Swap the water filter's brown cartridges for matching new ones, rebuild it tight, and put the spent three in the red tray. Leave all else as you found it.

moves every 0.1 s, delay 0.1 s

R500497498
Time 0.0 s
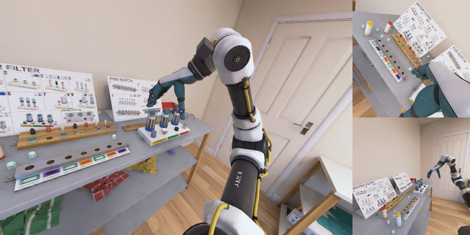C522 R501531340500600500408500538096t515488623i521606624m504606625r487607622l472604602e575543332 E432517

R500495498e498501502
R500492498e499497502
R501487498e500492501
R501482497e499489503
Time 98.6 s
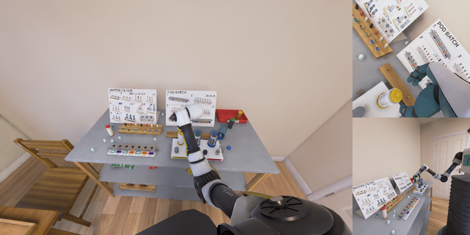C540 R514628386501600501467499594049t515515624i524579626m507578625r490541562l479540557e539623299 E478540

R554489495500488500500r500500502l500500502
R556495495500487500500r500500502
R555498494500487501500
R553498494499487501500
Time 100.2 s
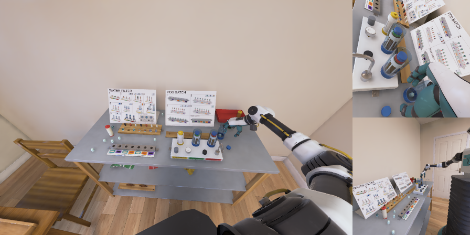C540 R592647381499600500419499558047t515516624i524578626m507578626r490540566l478539560e606589290 E478540

R510545498500497499500
R505539498500498499500
R501523499
hold
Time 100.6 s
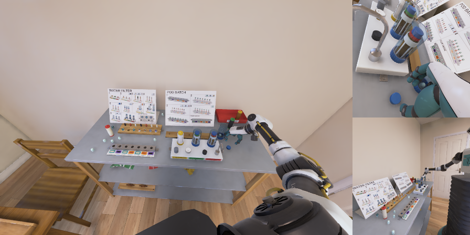C540 R596664380499600500416499555047t515516624i524578626m507578626r490540566l478539560e597598294 E478540

hold
R499497498
hold
hold
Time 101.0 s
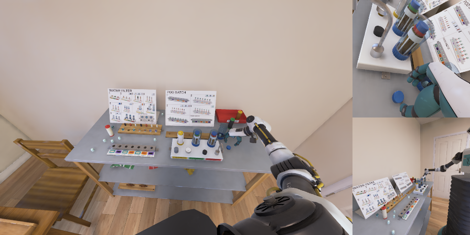C540 R596666380500600500416500555047t515516624i524578626m507578626r490540566l478539560e597598294 E478540

hold
hold
R498498499
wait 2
R498508499t500503500i500498499m500498499
R499518498t500509499i500495499m499495498r500500498l501501498
R498523497t500504500i500498500m500497499r500500499l501500500
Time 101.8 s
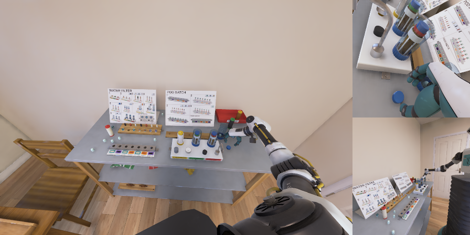C540 R596668381500600500416500555045t515517624i524576625m507577625r490540566l478539560e595600296 E478540

R499519498t500509499i500495500m500495499r500500498l500501498
R499514498t500496501i500501501m500501501r500500501l500500501
R499511498i500502500m500502501
hold
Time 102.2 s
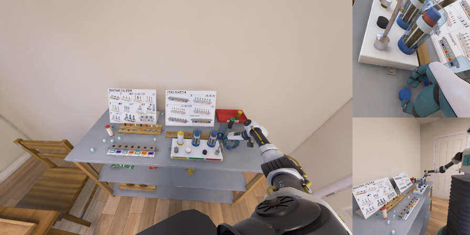C540 R596676380500600500416500555037t515522624i524574626m506574625r490540565l479539559e591602298 E478540

hold
R499498498
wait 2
Rt500507500i500495500m500495500
hold
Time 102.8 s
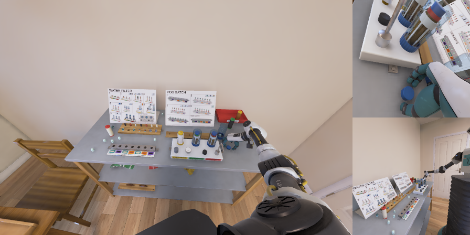C540 R596677380500600500416500555042t515518625i524576625m506575625r490540566l479539560e590603299 E478540

Ri500495500m500495500
Rt500505500i500495500m500495500
Rt500505500i500495500m500495500
Rt500505500i500495500m500495500
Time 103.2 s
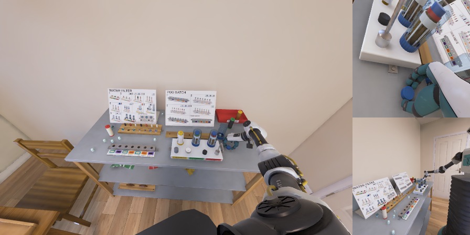C540 R596677380500600500416500555028t515526625i524569625m506568625r490540566l479539560e590603299 E478540

Rt500500499i500498500m500499500
Rt500505498m500498499r500500499l500500499
Rt500509497i499498499m500497498r500500497l500500497
Rt500509498m500497499
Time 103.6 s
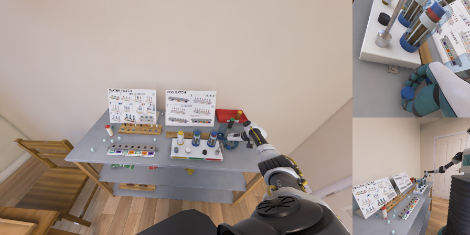C540 R596677380500600500416500555025t515527624i524567626m506567625r490540566l479539559e590603299 E478540

Ri499497499r500500497l501500497
Rt501507499r500500497l501501498
Rt501506499i500496499l501501498
Rr500500497l500500498
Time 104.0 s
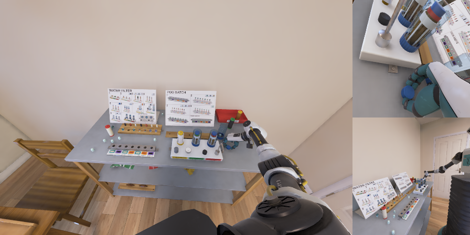C540 R596677380500600500416500555024t515528624i523568625m506567625r490540562l479540555e590603299 E478540

hold
Rr500501498l500501498
hold
R498497498
Rr499501499
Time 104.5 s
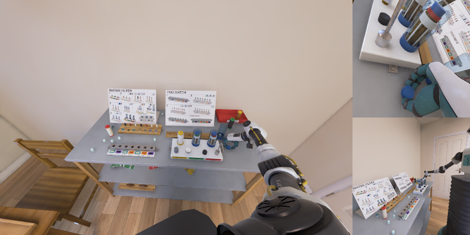C540 R596677380500600500416500555024t515528624i524567625m506567625r491541559l479541553e590603299 E478540

hold
hold
R499486498
R499473498
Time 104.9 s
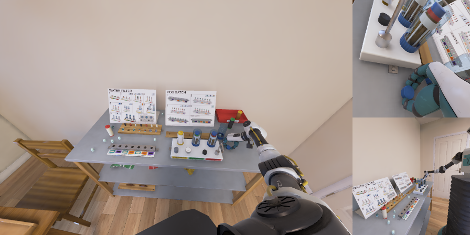C540 R596676380500600500416500555024t515528624i524567625m506567625r490542558l479541553e591602298 E478540

R500459498
R499450498
R498444498
R496442499
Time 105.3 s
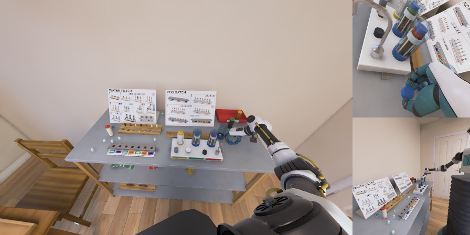C540 R596659380500600500416500555024t515528624i524567625m506567625r490542558l479541553e602594292 E478540

R491443499
R483446500
R470453501
R459462502
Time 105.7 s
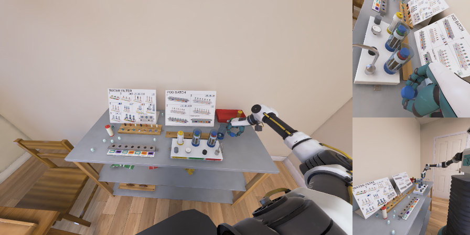C540 R590638380500600500416500555024t515528624i524567625m506567625r490542558l479541553e610580290 E478540

R451475502
R447485503
R443492503
R443495504
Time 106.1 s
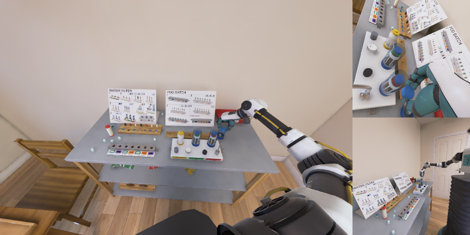C540 R570631381500600500416500555024t515528624i524567625m506567625r490542558l479541553e606587292 E478540

R443497504
R444497504
R443497503
R443496503
